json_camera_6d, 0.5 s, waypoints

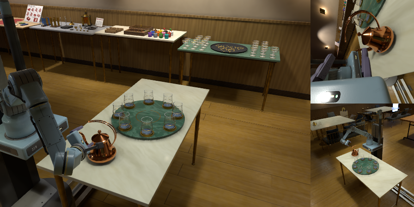R -278 171 1049, 21 -19 96, 52 85 6, 72. Base. Camera 827, 0 -88 -47
{"arm": {"position": [-0.278, 0.171, 1.049], "rotation": [0.826, -0.486, -0.284, 0.521, 0.852, 0.056], "gripper": 0.072}, "base": [0.000, 0.000, 0.000]}

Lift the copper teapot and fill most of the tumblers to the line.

{"arm": {"position": [-0.263, 0.151, 1.080], "rotation": [0.961, -0.048, -0.272, 0.133, 0.943, 0.304], "gripper": 0.072}, "base": [0.000, 0.000, 0.000]}
